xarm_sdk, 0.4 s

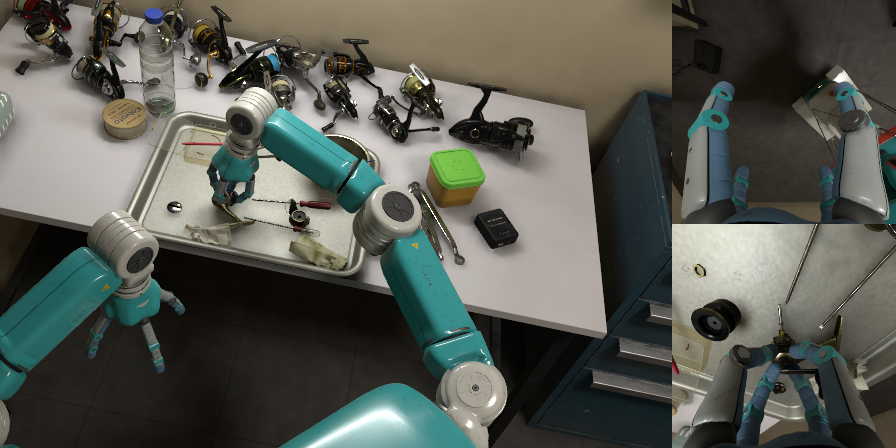R 690 -197 40, 12 14 -98, -49 87 7, 18, tips 0 -17 124, 18 0 124, 0 14 123, -13 0 124. L 472 91 99, 0 0 -100, 0 -100 0, 126, tips 0 73 123, 73 0 123, 0 -73 123, -73 0 123. Camera -105 295 1097, 45 -46 -77, -58 -80 13
right.set_servo_cartesian([690.1, -197.3, 40.2, 176.1, 10.1, -151.5])
right.set_gripper_position(119)
right.move_thumb(0.0, -17.4, 123.7)
right.move_index(17.6, 0.0, 123.6)
right.move_middle(0.0, 13.7, 123.2)
right.move_ring(-12.8, 0.0, 123.8)
left.set_servo_cartesian([471.9, 90.5, 99.3, 179.9, 0.2, 0.0])
left.set_gripper_position(850)
left.move_thumb(0.0, 72.7, 123.1)
left.move_index(72.8, 0.0, 123.1)
left.move_middle(0.0, -72.8, 123.1)
left.move_ring(-72.8, 0.0, 123.1)

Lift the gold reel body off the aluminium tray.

right.set_servo_cartesian([689.6, -197.4, 47.7, 176.1, 10.1, -151.5])
right.set_gripper_position(0)
right.move_thumb(0.0, -3.5, 116.2)
right.move_index(-1.8, 0.0, 112.7)
right.move_middle(0.0, -5.1, 112.3)
right.move_ring(7.4, 0.0, 111.9)
left.set_servo_cartesian([471.8, 90.5, 99.4, 179.9, 0.2, 0.0])
